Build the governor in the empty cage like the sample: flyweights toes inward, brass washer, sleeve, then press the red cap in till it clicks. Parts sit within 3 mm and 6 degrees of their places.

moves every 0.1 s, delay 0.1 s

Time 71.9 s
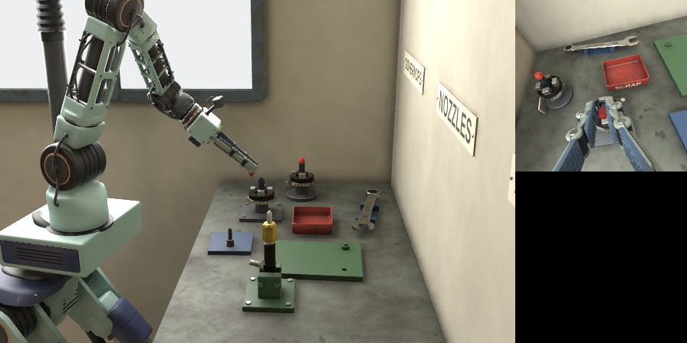C518 R493624644574567498498500400016e427519580

R517503500
R516503501500500499500
R511502501
R505503500
R502505500
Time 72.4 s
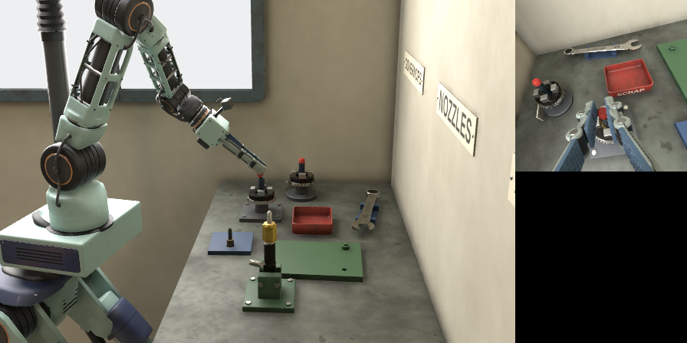C518 R499625644575566498497500400016e432521580

R500506500
R500506500
R500508500
R501508500
R500508500
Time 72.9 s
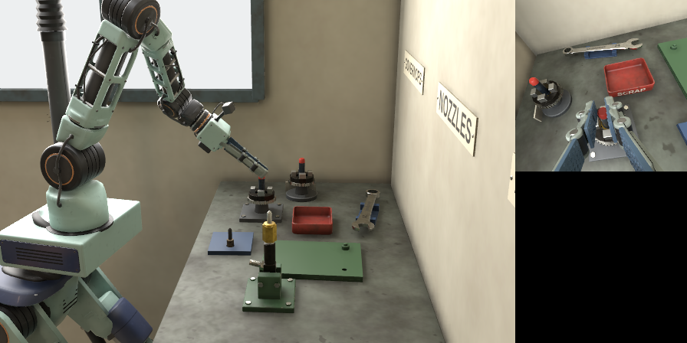C518 R500627643576565498497500400016e436522581

R500511500
R500513500
R500514500
hold
hold
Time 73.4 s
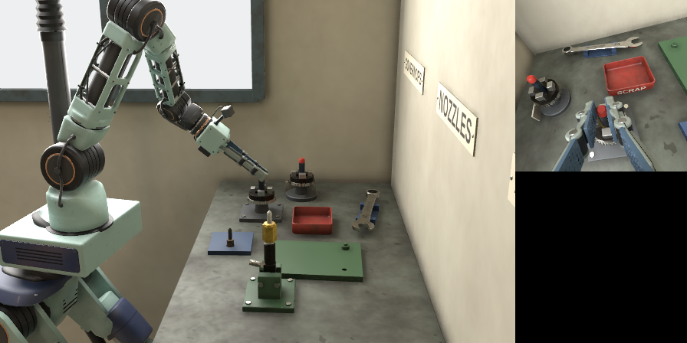C518 R500630643576565498498500400017e438524582

R500501500
R500497500
R500494500
R500493500
R500496500
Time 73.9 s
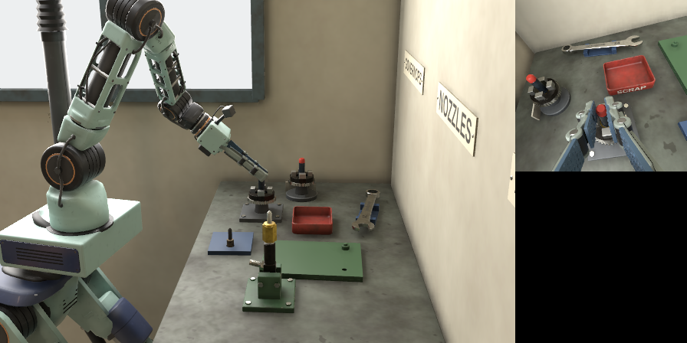C518 R500629643575566498498500400016e437523582

hold
hold
R500502500
R500504500
R500505500
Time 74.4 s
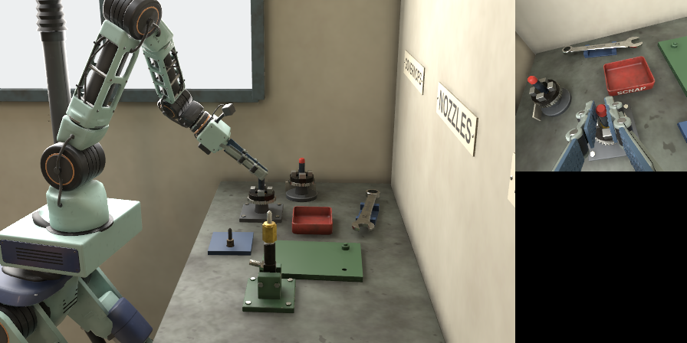C518 R500629644575566498497500400016e436522581

R500504500
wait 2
R500500500
hold
R500500500500500500511
hold
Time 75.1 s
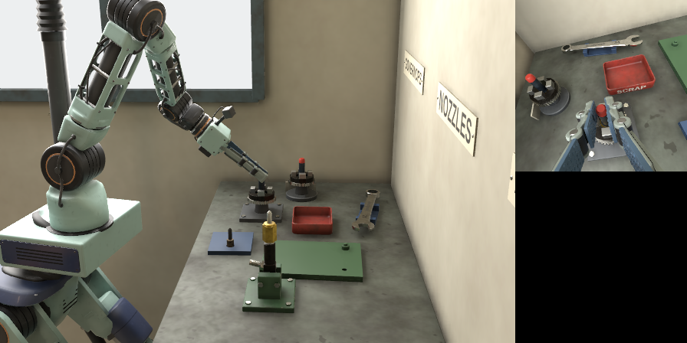C518 R500630643575566498498500400016e438523582

hold
hold
R500499500
R500493500e494497497
R500486500e487494495
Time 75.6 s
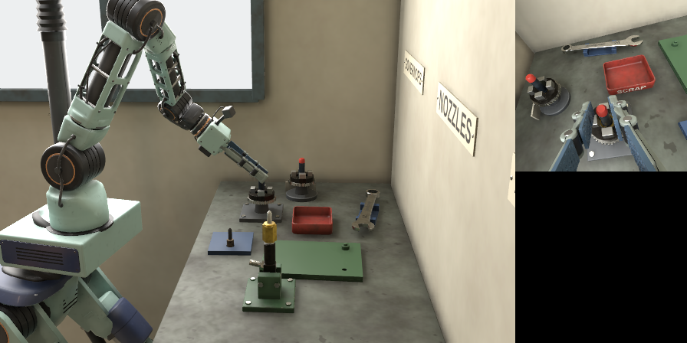C518 R500630644575566498498500400027e438523582

R501486500
R501490500
R501495500
hold
hold
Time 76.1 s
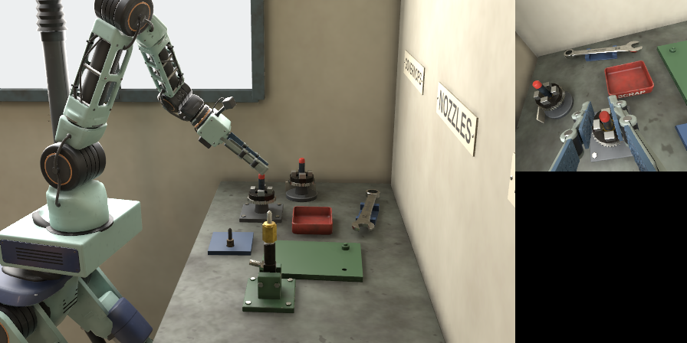C518 R500624643575566498498500400027e432521580

R500500500500500500473
hold
hold
hold
hold
hold
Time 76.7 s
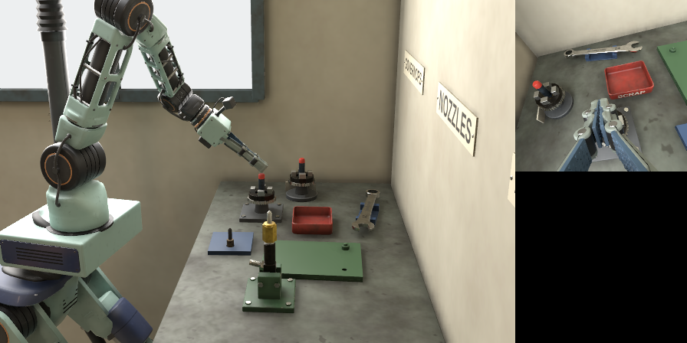C518 R500624643575566498498500400000e432521580

hold
R500502500
R500505500
R500507500
R500507500
R500508500
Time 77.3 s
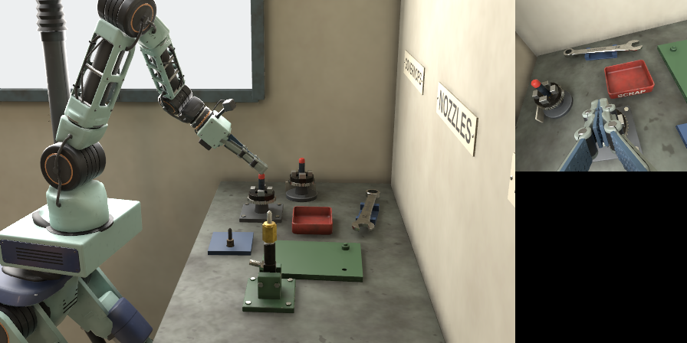C518 R500625644576566498498500400000e434521581

R500511500
R500513499
R500515499
R500517500
R500520500
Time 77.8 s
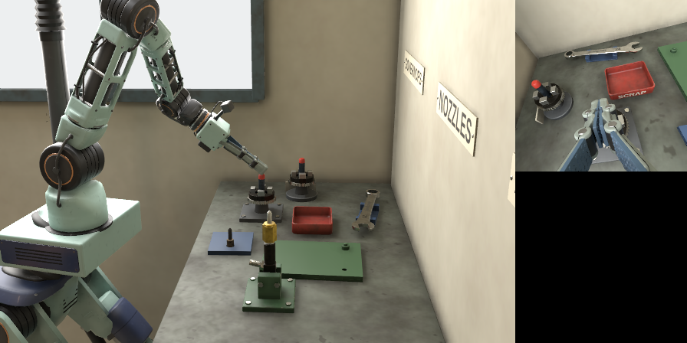C518 R500626644577563498497500400000e436522582

hold
R500519499
R501513499
R501506499
R501501500
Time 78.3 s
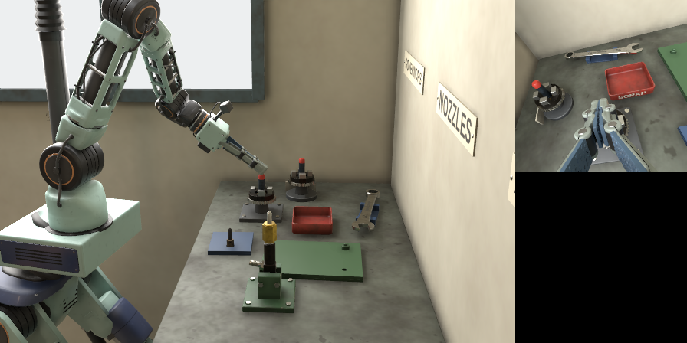C518 R500626644578563498497500400000e435522582

R500497500
R500496500
hold
hold
hold
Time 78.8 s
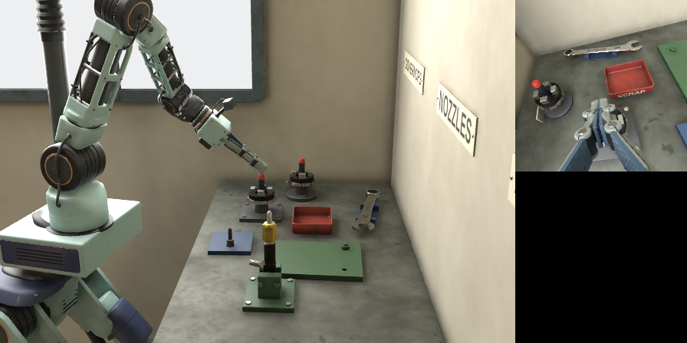C518 R500625644575566498498500400000e432521581

R500489500500500500540e490496497
R500477499500500499540e475491495
R498467499500500499540e465488493
R494464500500500499540e471492487
R482470500500500500531
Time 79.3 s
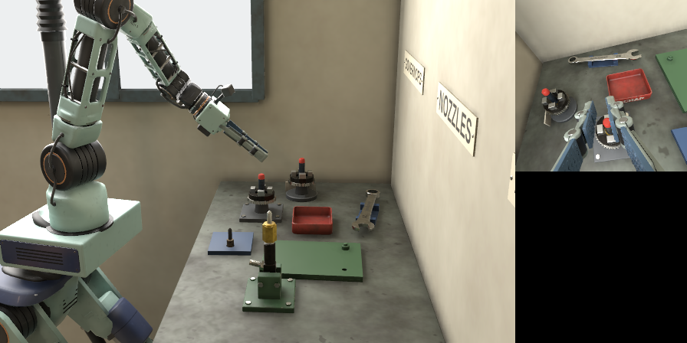C518 R499614643576565498498500400026e422517579

R472478500
R471488500
R477497500
R487501500
hold
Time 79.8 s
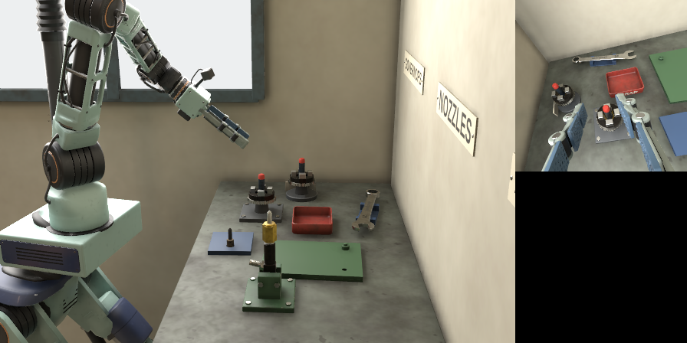C518 R487606644576565499498500400050e421518569

hold
hold
hold
hold
hold
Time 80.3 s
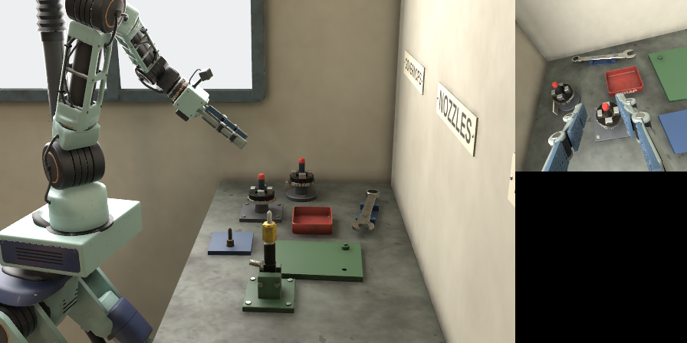C518 R487606644576565498498500400050e421518569

hold
hold
hold
hold
hold
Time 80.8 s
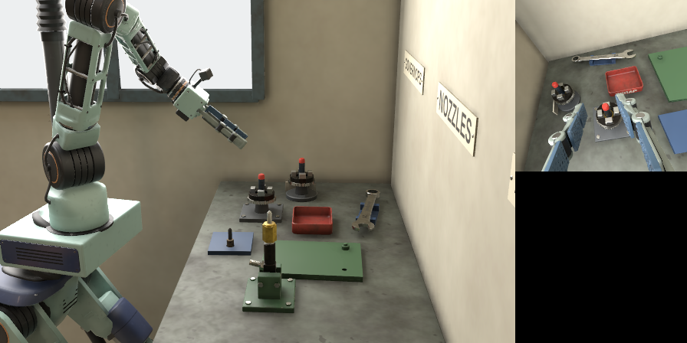C518 R487606644576565498498500400050e421518569

done
